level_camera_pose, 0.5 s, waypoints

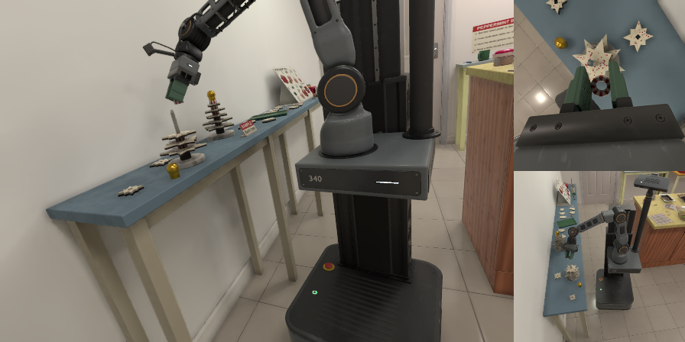R -239 -16 765, -48 82 -32, -56 0 83, 26. Base. Camera 1042, -6 32 95, 98 20 0
R440496441452582468444500583026 B500500500

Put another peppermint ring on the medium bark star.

R435497434452582467444500583024
